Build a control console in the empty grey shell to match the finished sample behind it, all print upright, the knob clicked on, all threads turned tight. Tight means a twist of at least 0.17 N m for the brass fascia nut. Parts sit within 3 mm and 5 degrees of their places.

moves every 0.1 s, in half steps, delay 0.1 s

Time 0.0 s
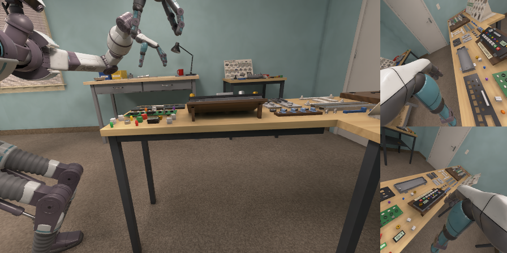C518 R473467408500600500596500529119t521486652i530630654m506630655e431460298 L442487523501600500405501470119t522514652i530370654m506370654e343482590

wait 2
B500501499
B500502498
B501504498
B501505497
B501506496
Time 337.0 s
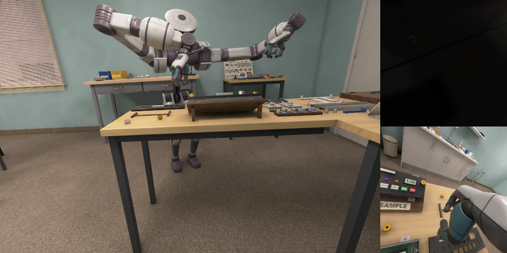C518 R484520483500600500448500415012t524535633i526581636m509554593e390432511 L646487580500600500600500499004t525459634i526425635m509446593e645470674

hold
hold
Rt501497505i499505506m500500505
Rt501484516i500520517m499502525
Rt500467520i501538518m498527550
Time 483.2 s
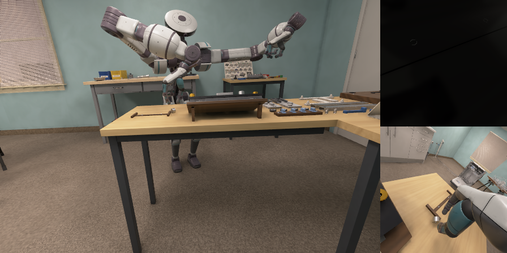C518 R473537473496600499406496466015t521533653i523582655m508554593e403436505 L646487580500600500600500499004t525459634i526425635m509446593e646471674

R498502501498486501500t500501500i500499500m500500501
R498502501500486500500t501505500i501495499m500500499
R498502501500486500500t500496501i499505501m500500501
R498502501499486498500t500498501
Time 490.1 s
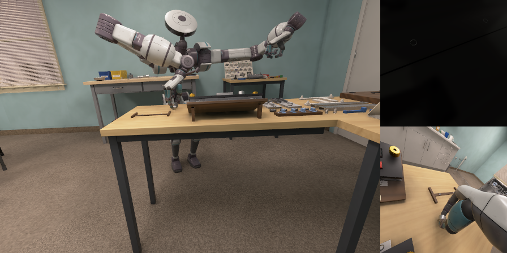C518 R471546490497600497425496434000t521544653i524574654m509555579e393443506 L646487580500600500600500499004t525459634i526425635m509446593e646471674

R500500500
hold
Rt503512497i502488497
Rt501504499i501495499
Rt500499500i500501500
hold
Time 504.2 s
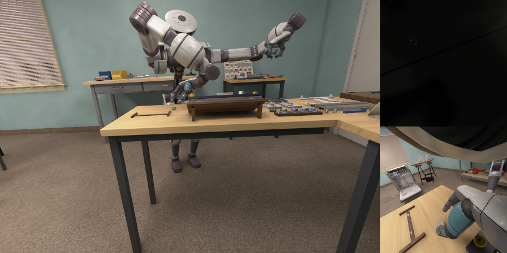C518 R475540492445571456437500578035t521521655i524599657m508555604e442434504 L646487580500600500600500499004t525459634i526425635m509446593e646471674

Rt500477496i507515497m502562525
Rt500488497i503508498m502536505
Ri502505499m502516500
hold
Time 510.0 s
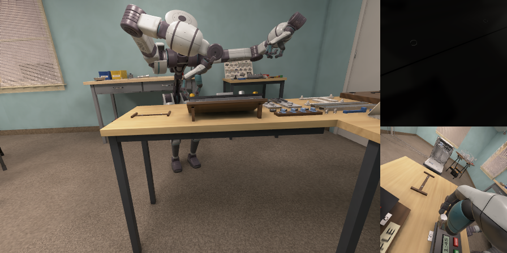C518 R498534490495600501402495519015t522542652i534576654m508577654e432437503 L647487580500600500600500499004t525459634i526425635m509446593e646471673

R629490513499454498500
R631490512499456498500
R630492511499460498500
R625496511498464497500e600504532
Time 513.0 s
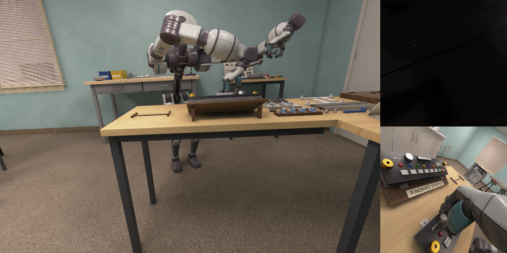C518 R553540495496600499408496461015t522542652i534576654m508577654e476448510 L646487580500600500600500499004t525459634i526425635m509446593e646472673

R500502500
R500506500
R500510500t501524492
R500514500
R500518500
R500520500
R500524500
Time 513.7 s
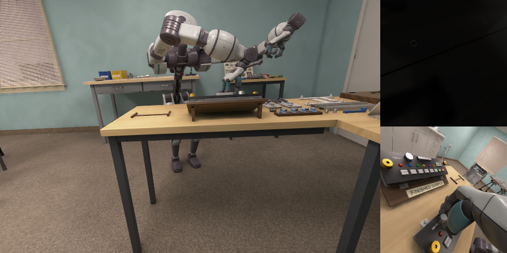C518 R553540495496600498408496461014t522541652i534576654m508577653e476449510 L646487580500600500600500499004t525459634i526425635m509446593e646472673

R501502497t503525491m500488496
R500502500
R500504500
hold
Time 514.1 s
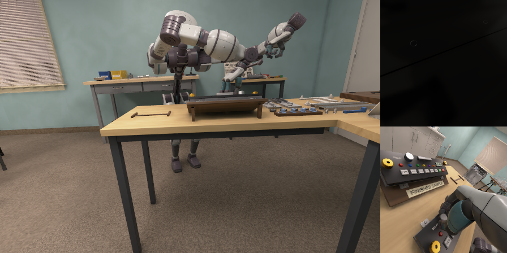C518 R553540495496600499408496461015t522542652i534576654m509577654e476449510 L646487580500600500600500499004t525459634i526425635m509446593e646472673

R500504500
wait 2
R500500500
R500496500
R500494500
R500492500
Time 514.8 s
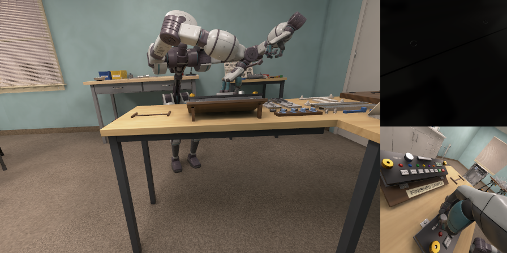C518 R553540495496600499408496461015t522541652i534576654m509577654e476449510 L646487580500600500600500499004t525459634i526425635m509446593e646472673

hold
R500494500t502525491m499487494
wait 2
R500500500
hold
R498498501
hold
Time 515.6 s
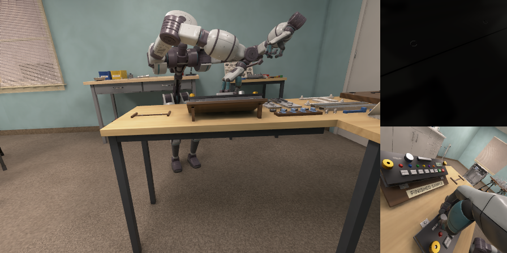C518 R553540495496600499408496461015t522542652i534576654m508577654e476448510 L646487580500600500600500499004t525459634i526425635m509446593e646472673

hold
R500500500
hold
hold
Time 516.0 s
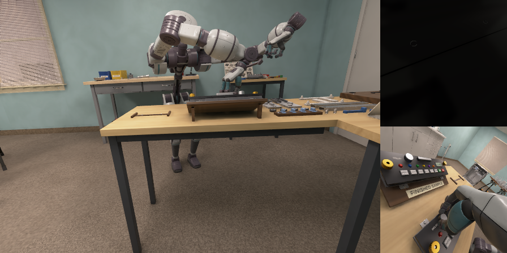C518 R553540495496600499408496461014t522542652i534576654m508577654e476448510 L646487580500600500600500499004t525459634i526425635m509446593e646472673

hold
Rt501520493i498490497m500489495
Rt500508498i499496499m500496498
Rt500499500i500501500m500501500
hold
Ri500501500
Rt500500499i500501500m500501500
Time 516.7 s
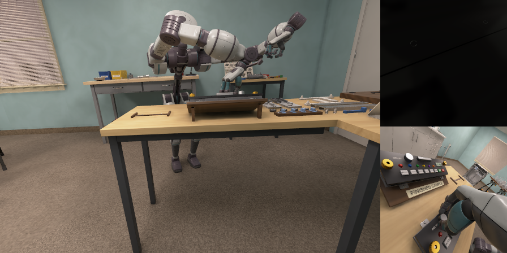C518 R553540495496600499408496461018t522540653i534577654m508578654e476448510 L646487580500600500600500499004t525459634i526425635m509446593e646472673

Rt500498500i500502500m500502500
Rt500493500i500507500m500507500
Rt500490501i499509500m501510500
Rt500492501i499506500m501510500
Rt500496500m501509500
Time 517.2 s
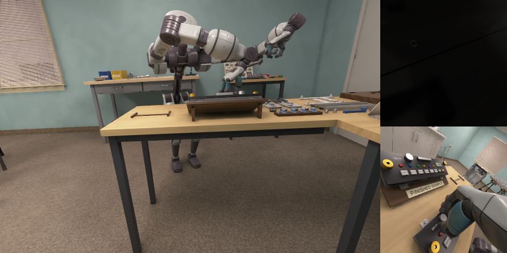C518 R553539495496600499408496461026t522535653i534582655m508581654e476448510 L646487580500600500600500499004t525459634i526425635m509446593e646472673

Rm501508501
R497500499m501507502
R497488499
R498472501
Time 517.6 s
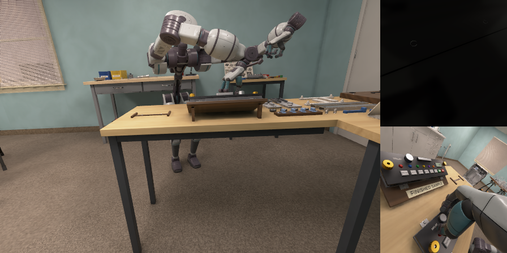C518 R553539495496600499408496461037t522530653i534587655m509587653e476448510 L647487580500600500600500499004t525459634i526425635m509446593e646472673

R491450508500504500500m500503502e496450512
R484436520500508500500m499496500e493430519
R472440539500516500500m499494500e480438513
R458454557501524497500
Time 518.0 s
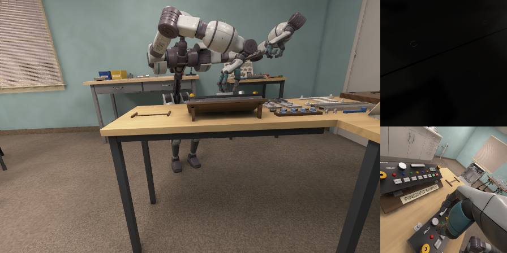C518 R551528498497600498406496465038t522530653i534587655m509590655e474439512 L646487580500600500600500499004t525459634i526425635m509446593e646472673

R449466565502528496500
R444476568503530498500
R447480566503526498500
R453482560503522501500
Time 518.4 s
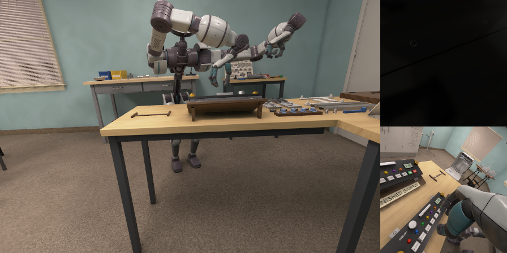C518 R540521513500600499401499485037t522530653i534587655m509586655e465431511 L646487580500600500600500499004t525459634i526425635m509446593e646472673

R467486545503514501500e479482501
R483494525503508501500
R493498511
hold
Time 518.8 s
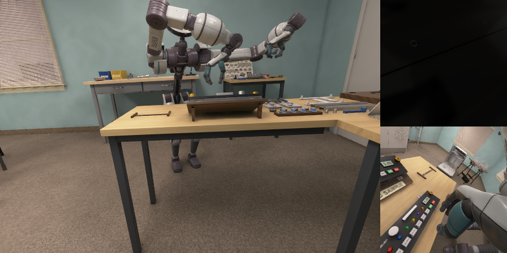C518 R534518521500600499400500494037t522530653i534587655m509586655e460428511 L646487580500600500600500499004t525459634i526425635m509446593e646472673

hold
hold
hold
hold
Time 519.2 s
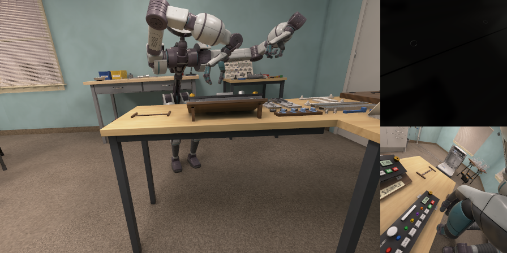C518 R534518521500600500400500494037t522530653i534587655m509586655e460428511 L646487580500600500600500499004t525459634i526425635m509446593e646472673

hold
hold
hold
hold
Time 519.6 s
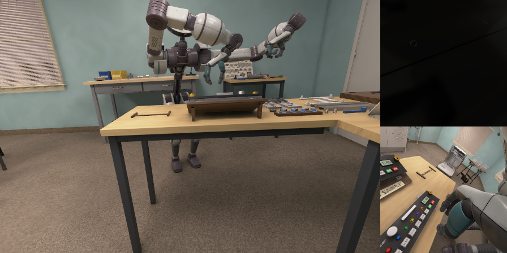C518 R534518521500600500400500494037t522530653i534587655m509586655e460428511 L646487580500600500600500499004t525459634i526425635m509446593e646472673

hold
hold
hold
hold
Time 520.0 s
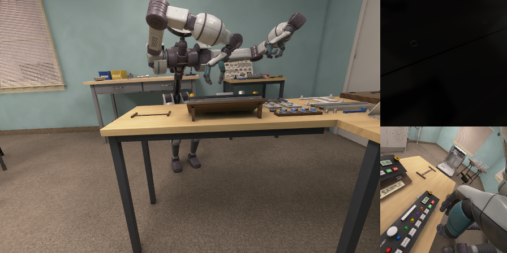C518 R534518521500600500400500494037t522530653i534587655m509586655e460428511 L646487580500600500600500499004t525459634i526425635m509446593e646472673

done
